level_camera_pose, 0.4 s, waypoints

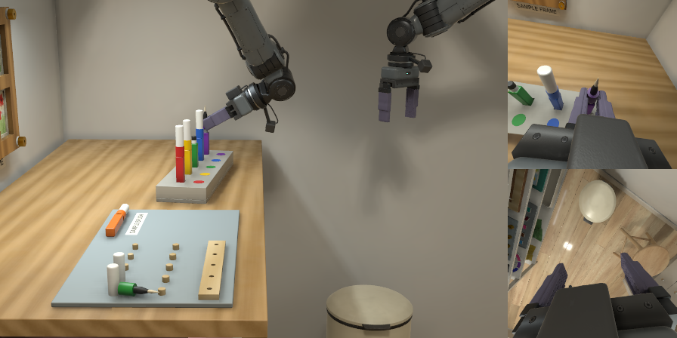R 366 297 1733, 0 100 0, 77 0 64, 94. L -113 319 1729, -86 50 12, 13 0 99, 19. Base. Camera 437, 0 25 97, 100 0 0
R592574683500600500577500564094 L472580682414550512513500599019 B500500500

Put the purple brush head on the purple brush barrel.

L472582682414551511513500599013
